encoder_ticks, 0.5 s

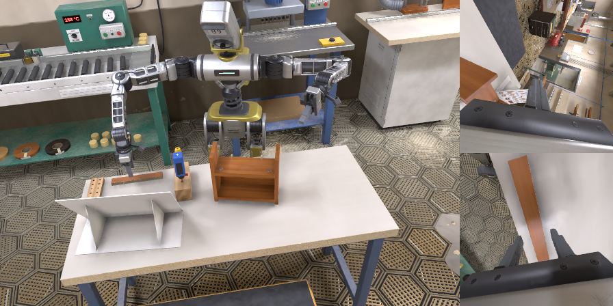R joints 88 70 -114 86 -88 64 -89, 424 -443 67, -1 0 -100, 97 26 0, 56. L joints 87 90 -72 114 98 -35 -90, 505 336 413, 84 -41 -36, 34 -13 93, 0. Torso joints 459. Base. Camera 1696 267 1194, -78 -14 -62, -12 99 -7
3048,2842,754,3025,1042,2782,1033,56,3039,3073,1230,3346,3164,1648,1023,0,459,0,0,2048

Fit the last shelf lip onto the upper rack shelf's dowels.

3023,2828,748,3012,1034,2753,1040,56,3039,3073,1230,3346,3164,1649,1022,0,459,0,0,2048
